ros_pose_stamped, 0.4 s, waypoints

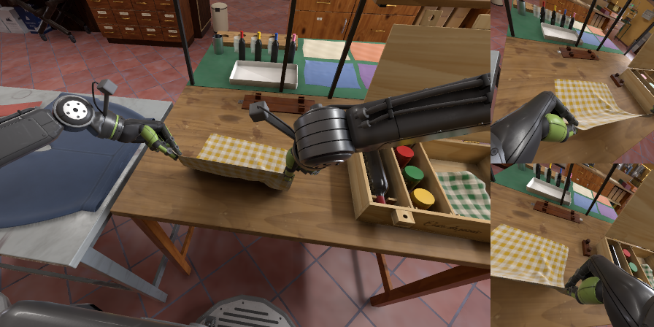R 402 -42 138, -5 22 -97, 91 -40 -14, 0, tips 11 44 124, 19 49 125, 6 45 63, -10 43 56, -22 42 51. L 447 244 120, -30 -75 -59, -94 13 31, 0, tips 9 -41 125, 17 -50 125, 6 -45 63, -10 -43 56, -22 -42 51. Base. Head 8 50. Camera 98 13 530, 64 9 -77, 14 -99 0
right_pose: {position: {x: 0.4020, y: -0.0422, z: 0.1384}, orientation: {x: -0.835, y: -0.538, z: -0.040, w: 0.108}}
right_gripper: {position: 0.0000}
right_thumb: {thumb_x: 0.0108, thumb_y: 0.0441, thumb_z: 0.1242}
right_index: {index_x: 0.0193, index_y: 0.0495, index_z: 0.1251}
right_middle: {middle_x: 0.0064, middle_y: 0.0448, middle_z: 0.0628}
right_ring: {ring_x: -0.0104, ring_y: 0.0430, ring_z: 0.0557}
right_little: {little_x: -0.0221, little_y: 0.0421, little_z: 0.0507}
left_pose: {position: {x: 0.4473, y: 0.2438, z: 0.1200}, orientation: {x: 0.638, y: -0.624, z: 0.175, w: 0.417}}
left_gripper: {position: 0.0000}
left_thumb: {thumb_x: 0.0093, thumb_y: -0.0409, thumb_z: 0.1246}
left_index: {index_x: 0.0168, index_y: -0.0499, index_z: 0.1251}
left_middle: {middle_x: 0.0064, middle_y: -0.0447, middle_z: 0.0628}
left_ring: {ring_x: -0.0100, ring_y: -0.0428, ring_z: 0.0560}
left_little: {little_x: -0.0217, little_y: -0.0417, little_z: 0.0511}
base: {forward: 0.0000, left: 0.0000, turn_left: 0.000}
head: {pan: 0.141, tilt: 0.873}

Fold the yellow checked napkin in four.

right_pose: {position: {x: 0.4297, y: -0.0482, z: 0.1402}, orientation: {x: -0.835, y: -0.538, z: -0.042, w: 0.108}}
right_thumb: {thumb_x: 0.0167, thumb_y: 0.0593, thumb_z: 0.1176}
right_index: {index_x: 0.0195, index_y: 0.0339, index_z: 0.1177}
right_middle: {middle_x: 0.0064, middle_y: 0.0441, middle_z: 0.0634}
right_ring: {ring_x: -0.0107, ring_y: 0.0427, ring_z: 0.0558}
right_little: {little_x: -0.0214, little_y: 0.0413, little_z: 0.0514}
left_pose: {position: {x: 0.4769, y: 0.2381, z: 0.1243}, orientation: {x: 0.638, y: -0.624, z: 0.174, w: 0.417}}
left_gripper: {position: 0.0005}
left_thumb: {thumb_x: 0.0161, thumb_y: -0.0598, thumb_z: 0.1183}
left_index: {index_x: 0.0204, index_y: -0.0332, index_z: 0.1183}
left_middle: {middle_x: 0.0064, middle_y: -0.0447, middle_z: 0.0627}
left_ring: {ring_x: -0.0101, ring_y: -0.0431, ring_z: 0.0558}
left_little: {little_x: -0.0213, little_y: -0.0417, little_z: 0.0511}
base: {forward: 0.0000, left: 0.0001, turn_left: 0.001}
head: {pan: 0.142, tilt: 0.873}
